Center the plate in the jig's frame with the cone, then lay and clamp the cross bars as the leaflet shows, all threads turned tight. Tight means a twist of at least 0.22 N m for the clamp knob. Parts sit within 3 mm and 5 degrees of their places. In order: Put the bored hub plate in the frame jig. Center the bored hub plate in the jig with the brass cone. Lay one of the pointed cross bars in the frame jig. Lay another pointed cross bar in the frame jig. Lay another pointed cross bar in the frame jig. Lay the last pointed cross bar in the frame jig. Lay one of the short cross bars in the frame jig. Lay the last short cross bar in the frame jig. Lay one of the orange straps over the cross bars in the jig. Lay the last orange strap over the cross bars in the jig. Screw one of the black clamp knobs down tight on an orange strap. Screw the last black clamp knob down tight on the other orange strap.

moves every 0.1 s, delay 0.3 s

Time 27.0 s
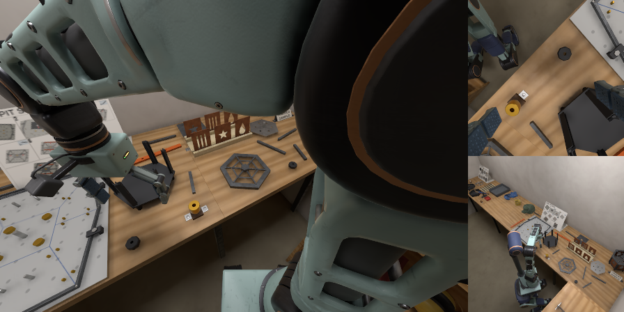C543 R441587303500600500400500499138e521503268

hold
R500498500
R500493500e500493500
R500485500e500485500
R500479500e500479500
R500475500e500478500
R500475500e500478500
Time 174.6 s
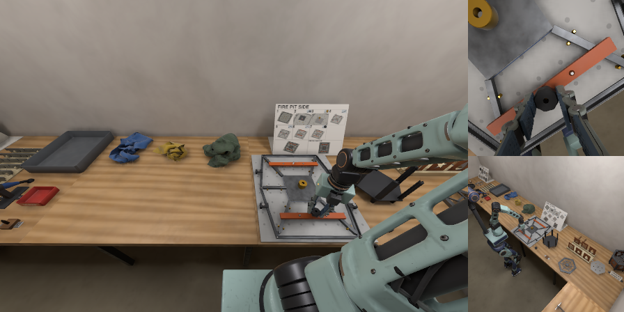C543 R584646328499600501593501462035e572510270

hold
hold
R500503500
R500505500500504500500e507503500
R500503500500525500500e501501502
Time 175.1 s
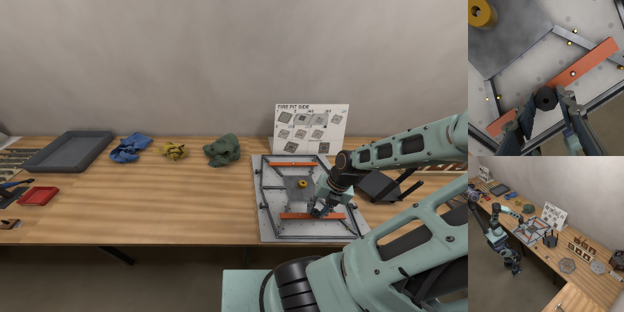C543 R584647328499600501593501462035e574511270

R500502500501547500500
R500502500500558500500
R500502500500561500500
R499502501500560500500
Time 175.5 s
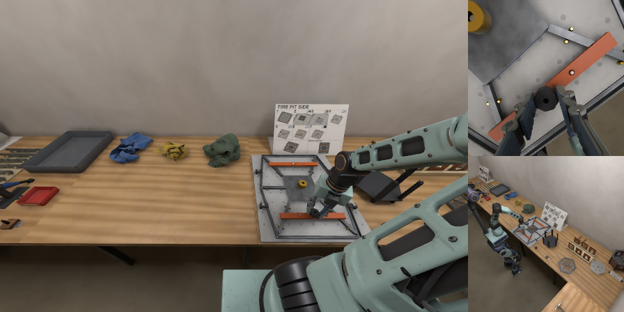C543 R584648328499600501590501456035e575511271

R499502501500560500500
R499502501500562500500
R499502501500561500500
R499502501501562500500
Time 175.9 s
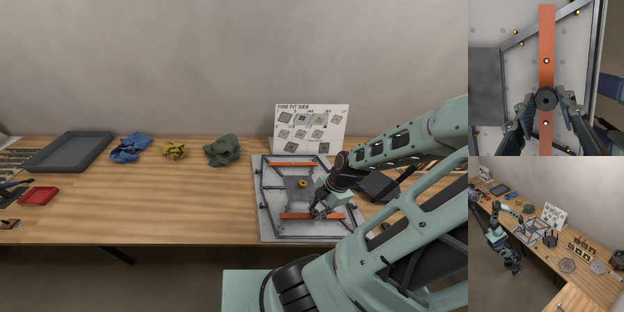C543 R584648328500600501517501401035e568509275

R499502502501560500500
R500501502500560500500
R500501502501561500500
R500501502501561500500
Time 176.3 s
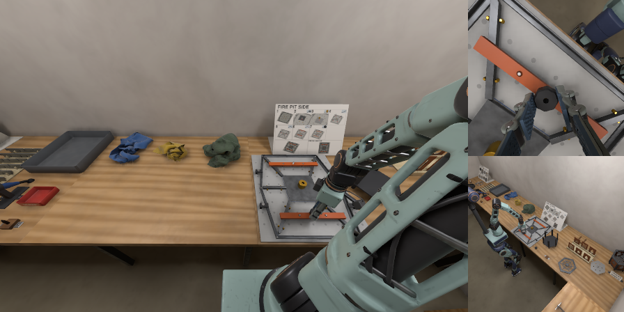C543 R584648328501600501441501420035e562508279

R500501502501561500500
R500501502501560500500
R500501502501561500500
R500501502501562500500
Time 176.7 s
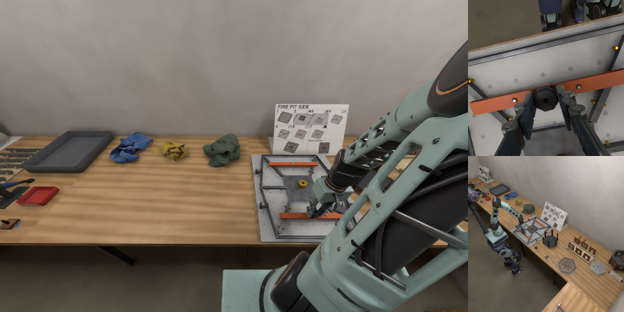C543 R584648327501600499400501507035e558507282

R500501502501561500500
R500501502501562500500
R500501501501561501500
R500501501501561501500
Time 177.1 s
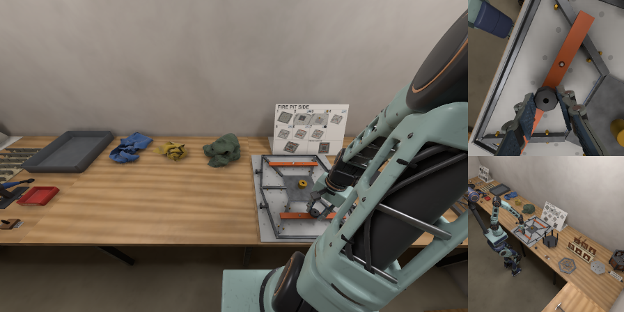C543 R584649327500600499442501582035e555507285

R500501501500561500500
R499501501500561500500
R499501501500561500500
R499501501500562500500
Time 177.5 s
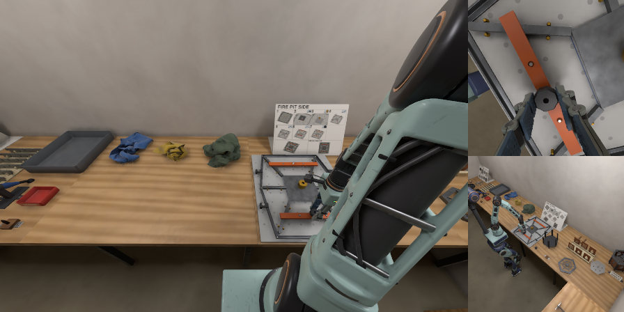C543 R584649327499600500518501598035e552507287

R499501501500562500500
R499501501500562501500e494501505
R498501501500561501500
R498501501500561501500
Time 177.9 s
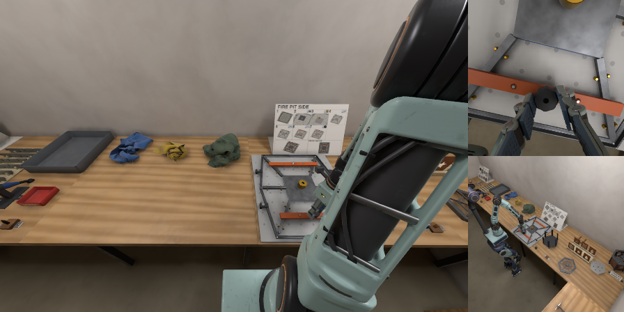C543 R584649327499600500593501538035e548508290

R498501501500558501500e483504513
R498501501500537501500
R497501502500514501500
hold
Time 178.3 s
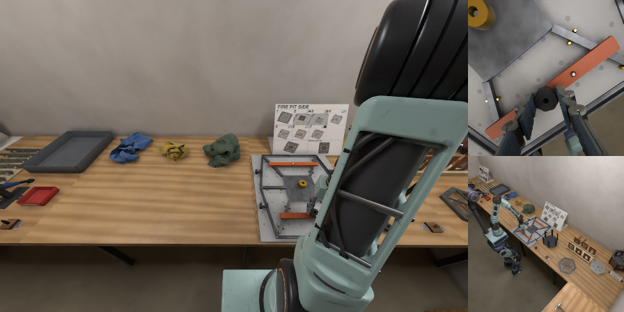C543 R584649327500600501587501451035e544508292

hold
R498501501501499501514
hold
R498501501500500501500
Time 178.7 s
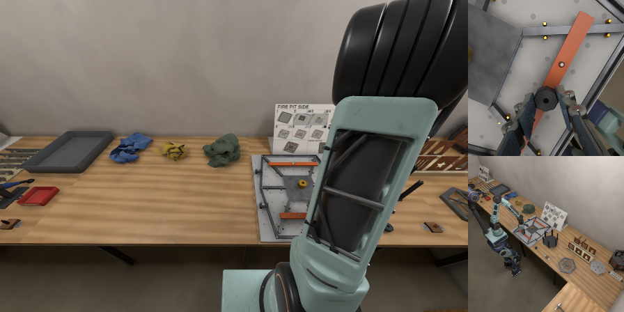C543 R584649328500600501566501425035e540509295

hold
R500500501500496500500e497500502
R501500500500477499500e498501503
R500500500499456499500
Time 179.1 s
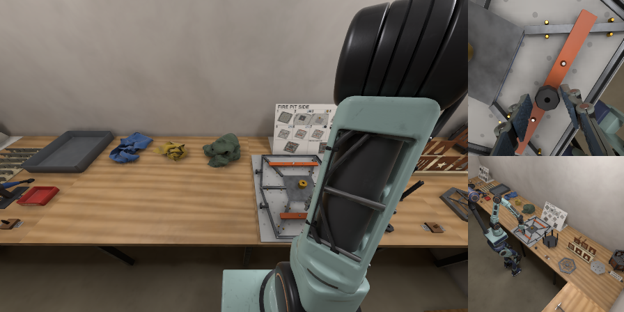C543 R584649327500600501567501425049e541509294

R500500500500446499500
R501500500500443500500
R501500500500443500500
R500500500500444500500
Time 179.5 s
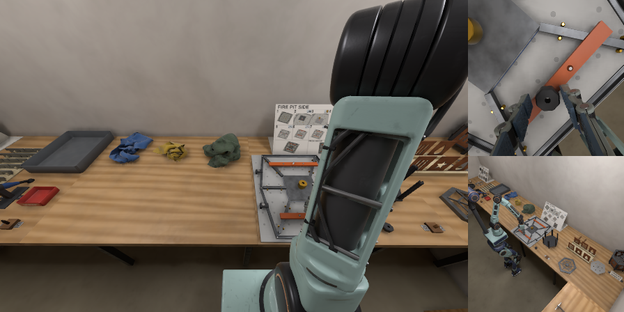C543 R584649328500600500587500451049e541509295

R500500500500445500500
R500500500500443500500
R501500500501443500500
R500500500501443500500
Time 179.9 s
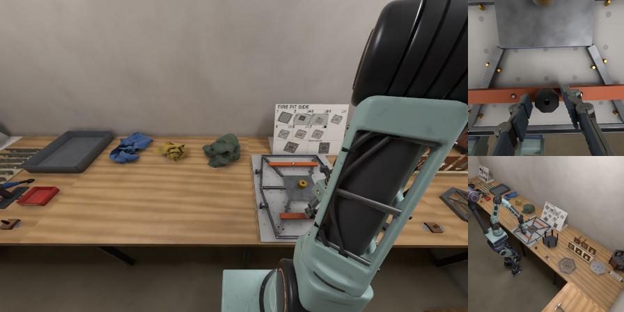C543 R584649328500600500597500523049e545508292

R500500499500443499500
R500500500500444499500
R500500500500443500500
R500500500500445500500
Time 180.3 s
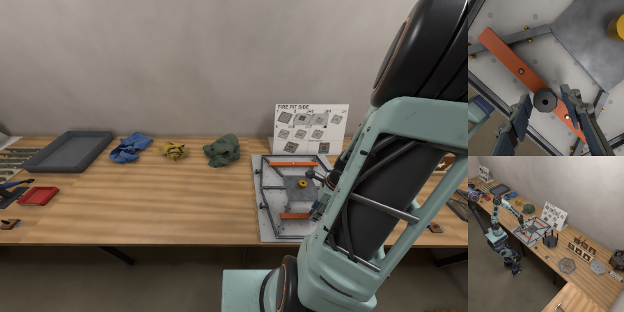C543 R584649328500600501537500593049e549508289

R500500500500443500500
R500500500500444500500
R501500500500444500500
R500500500500443500500
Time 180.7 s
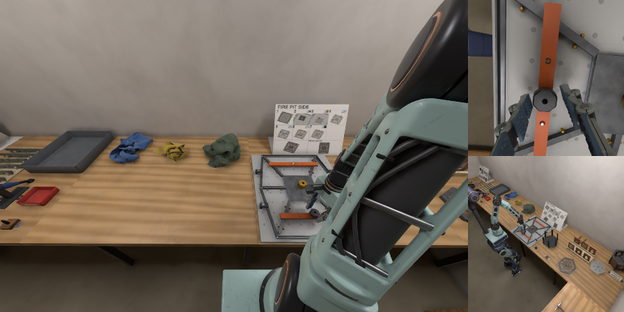C543 R584649328500600501456500590049e552507287

R500500500500444500500
R500500500500444499500
R500500500500443499500e510501492
R500500499500444500500
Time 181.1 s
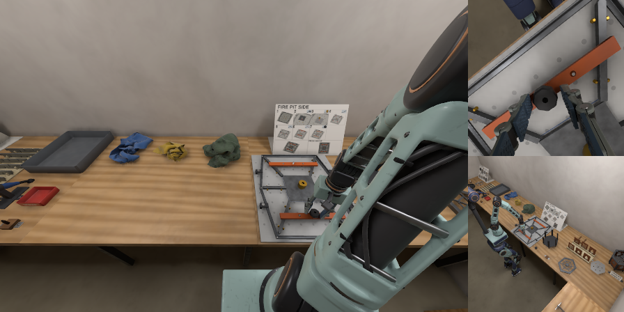C543 R584649328500600501404500527049e556507285

R501500499500444500500
R500500500500445500500
R500500500500444500500
R500500500500444500500
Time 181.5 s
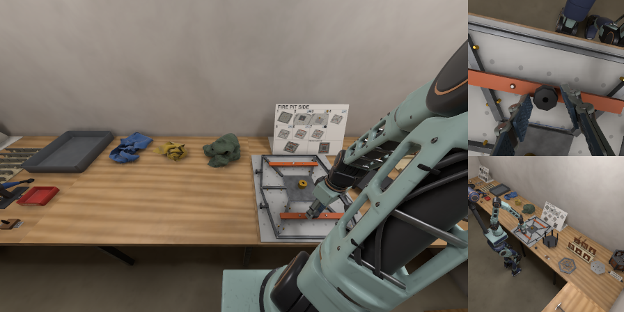C543 R584649328500600501416500445049e560508282

R500500500500444500500
R500500500500444499500
R501500500500443499500e514503491
R500501500500443500500
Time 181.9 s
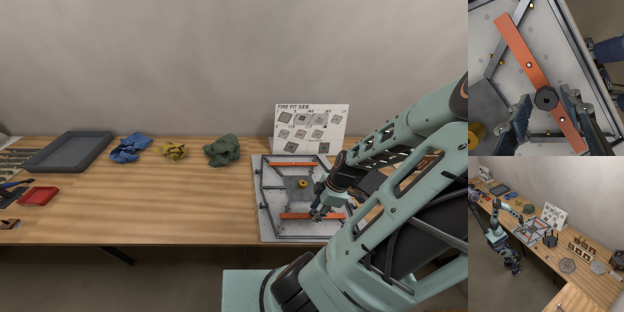C543 R584649328500600501485501401049e563508279

R501501500500445500500
R500500500499448500500e518506488
R500500500499468500500
R501500500500489500500
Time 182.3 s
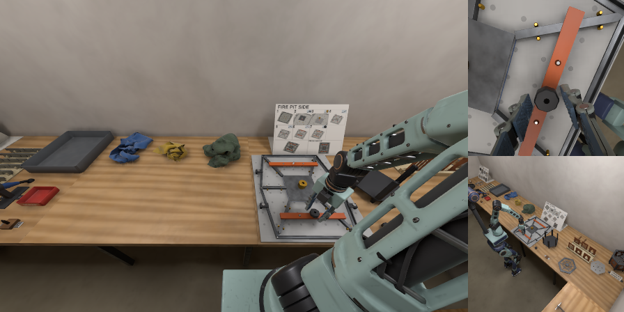C543 R584649328500600501556500417049e569509276

hold
hold
R500500500500501500460
R500500500500501500460
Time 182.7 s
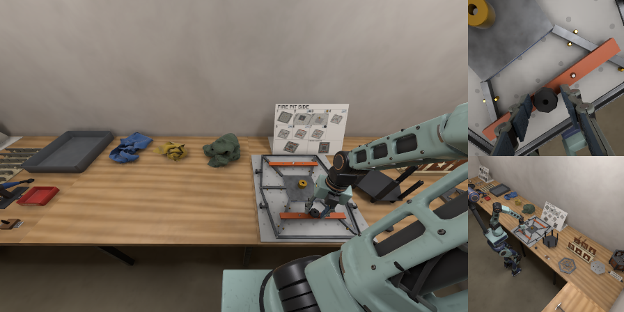C543 R584649328500600500593500464049e574511273

R500500500500500500460
R500500500500500500465
hold
hold
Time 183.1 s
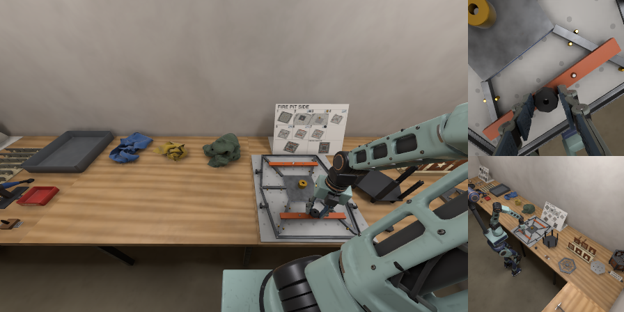C543 R584649328500600500593500463041e574511273

R500500500500504500500
R500500499500525500500
R500500500501547500500
R500500500501558500500
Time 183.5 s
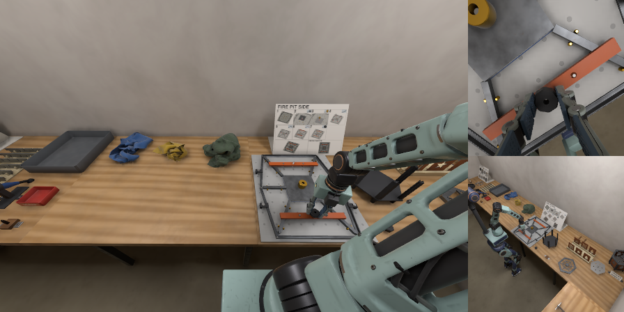C543 R584649328500600500593500463034e574511273

R500500500501559500500
R499500500501561500500
R499500500501561500500
R499500501501560501500
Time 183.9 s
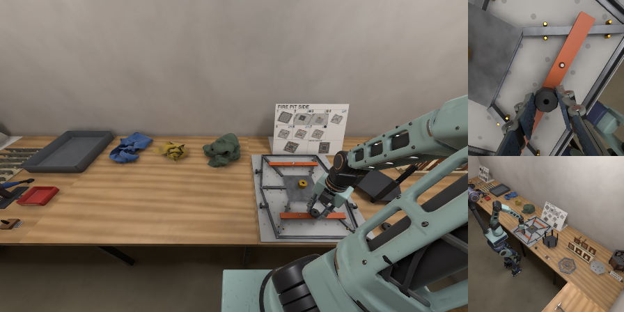C543 R584649328500600500558500419034e569509275

R499500501501560501500
R499500501501560500500
R499500502501559500500
R499500502501560500500
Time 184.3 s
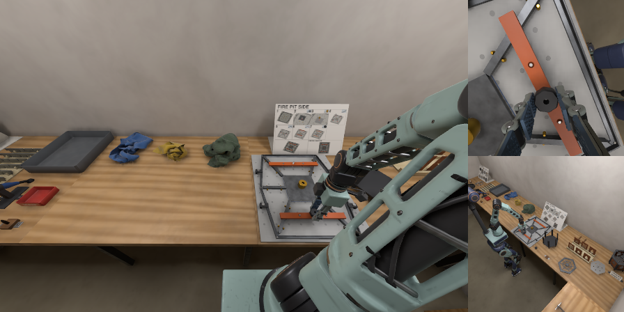C543 R584649327500600500472500404034e564508279

R499500502501561500500
R499500502501560500500
R499500502501560500500
R499500502501560500500
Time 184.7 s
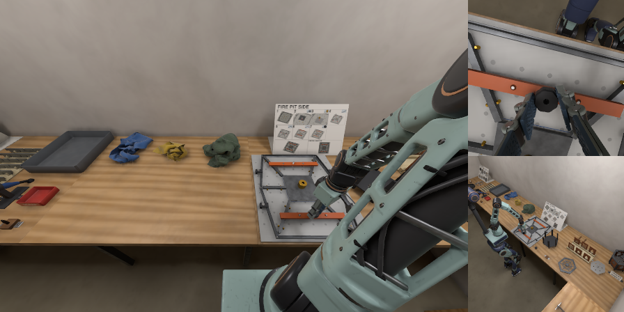C543 R584649327500600500412500452034e560508282

R500500502500560500500
R500500502500560500500
R500500502500560500500
R500500502500559500500
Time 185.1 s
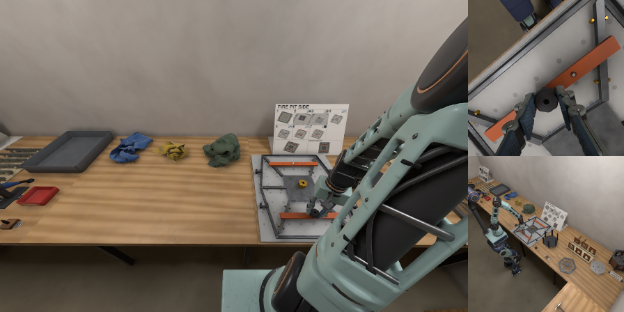C543 R584649327499600500413499549034e556507284

R500500502500560500500
R500500502500559500500
R500500501500559500500e494500505
R500500501500561500500
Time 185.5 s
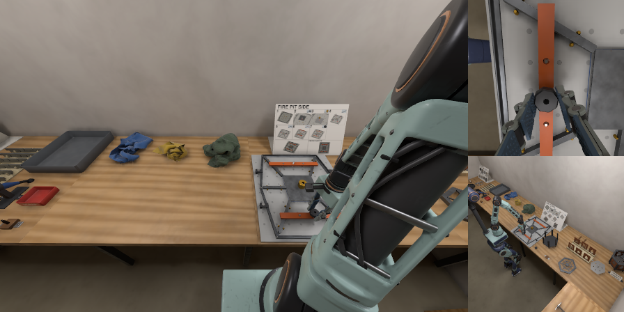C543 R584649327499600500485500599034e552507287

R500500501500561500500
R499500501500561500500
R499500501500561501500
R499500501500560501500
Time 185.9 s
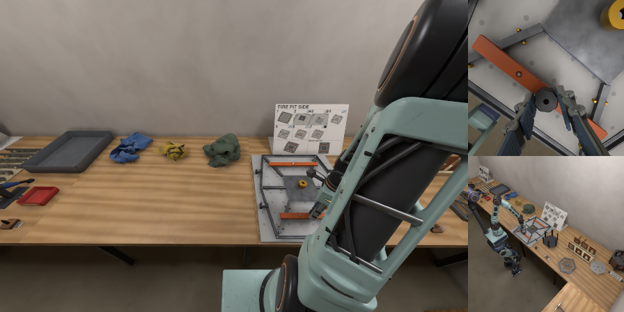C543 R584649327500600501558500581034e549508289

R499500501500560501500
R498500501500561501500
R498500501500556501500e484505513
R498500501500534501500
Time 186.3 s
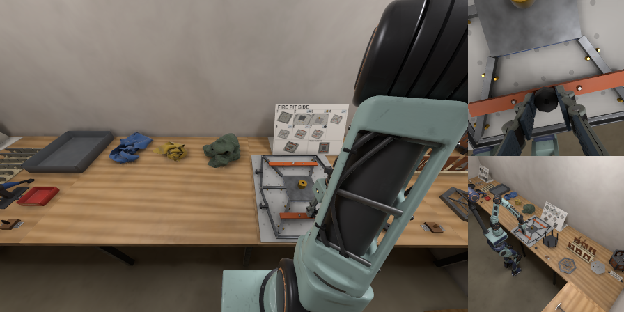C543 R584649328500600501600500494034e545508293

R497500501500513501500
hold
hold
R497500501501499501515
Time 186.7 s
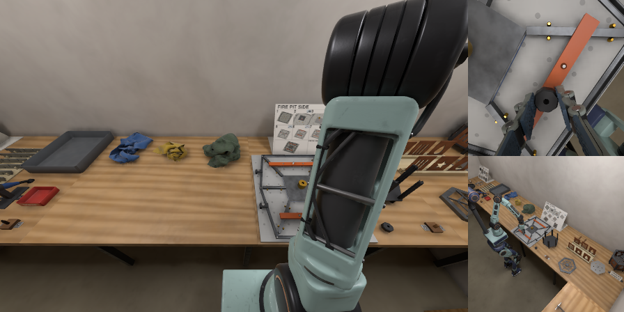C543 R584649327501600500569499427034e539510297

hold
hold
hold
R501500499500496501500
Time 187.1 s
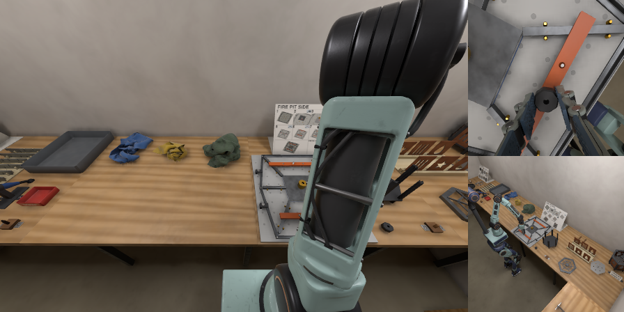C543 R584649327501600500567500426034e538510297

R501500500500475500500
R500500500500452500500
R500500500500442500500
R500500500500441500500
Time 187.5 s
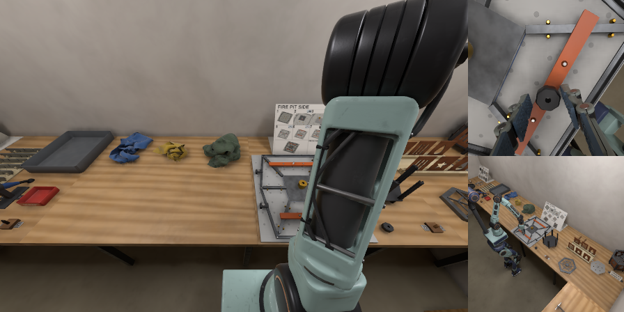C543 R584649328500600501569501427049e539510297

R500500500500440499500
R500500499500440499500
R500500499500440500500
R501499500500440500500
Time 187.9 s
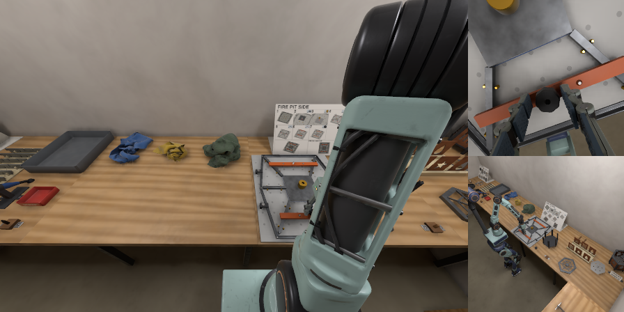C543 R584649328500600500600500498049e544509294

R501499501501441500500
R500500500500441500500
R500501499500440500500
R500500500500439500500
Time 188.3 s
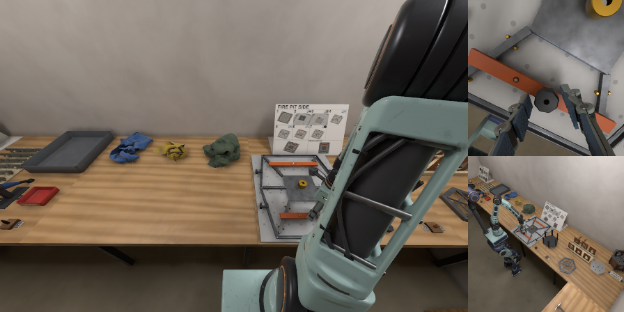C543 R584649328500600500564500577049e548508290

R500500500500440500500
R500500500500440500500
R500500500500439500500
R500500500500439500500
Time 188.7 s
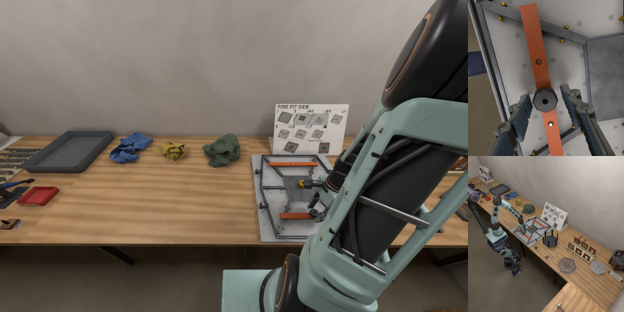C543 R584649328500600500480499598049e551508288

R500500500500441500500
R500500500500441500500
R500500500500440499500
R500500500500440499500
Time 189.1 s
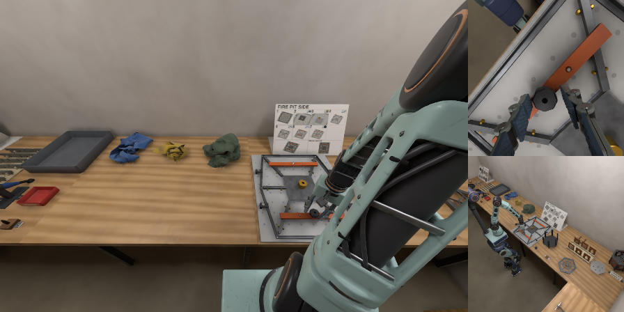C543 R584649328500600500410500544049e555508285

R500500500500440500500e512501491
R501500499500439500500
R501500499500440500500
R499500500500440500500
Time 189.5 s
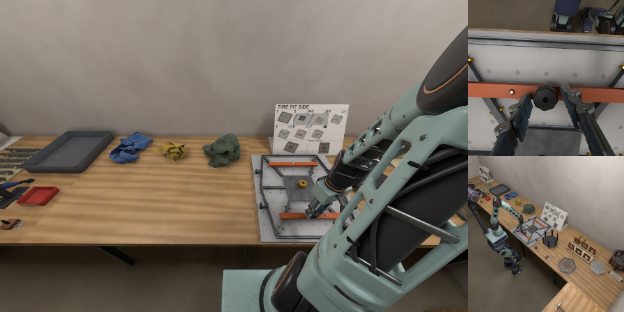C543 R584649328500600500409500459049e558508283

R500500500500441500500
R501500500500441500500
R500500500500440500500
R500500500500439500500
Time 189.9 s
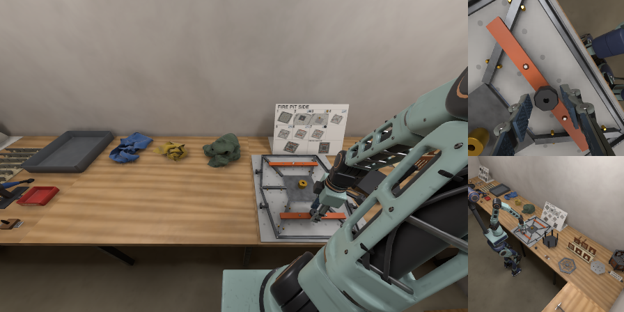C543 R584649328500600501477501403049e563508280

R500501500500439500500
R501501500500445500500e520506488
R500500500500464499500
Re508502495
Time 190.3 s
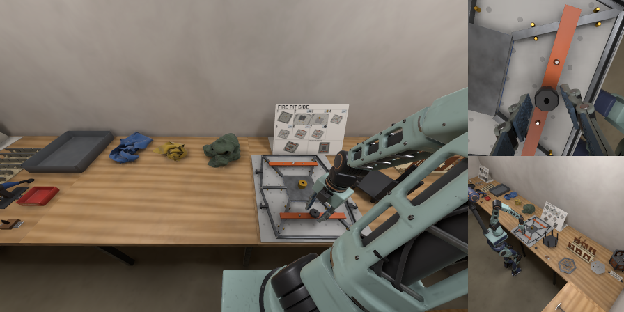C543 R584649328500600501552501415049e568509276

R499500500500499500500
hold
hold
R500500500500500500460
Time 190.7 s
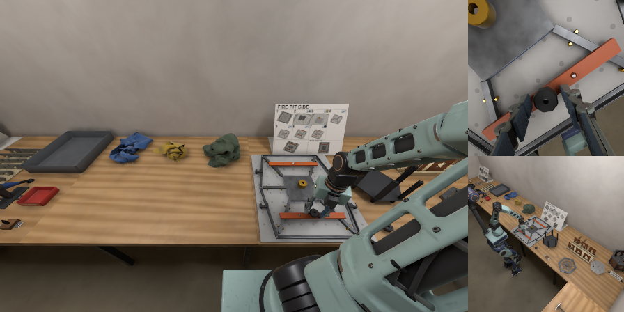C543 R584649328500600501593500464049e573511273

R500500500500500500460
R500500500500500500460
R500500500500500500460
R500500500500500500465
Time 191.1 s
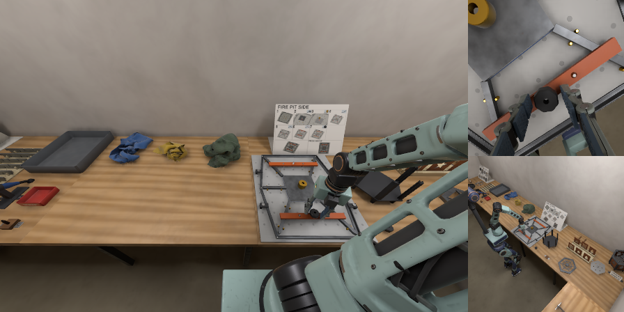C543 R584650328500600501593500464049e574511273

hold
R500500500500504500500
R500500500500525500500
R500500500500548500500
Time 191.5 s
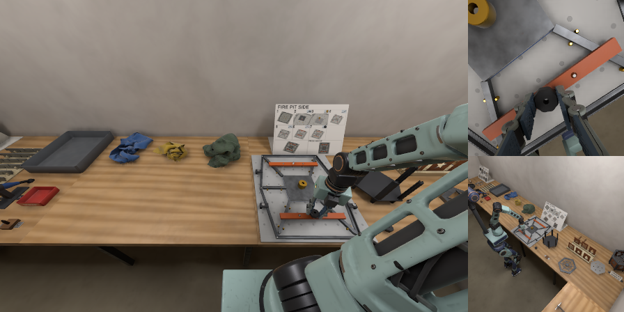C543 R584650328500600501593500464034e574511273

R500500500500558500500
R500500500500559500500
R500500500501559500500
R499500501501560500500
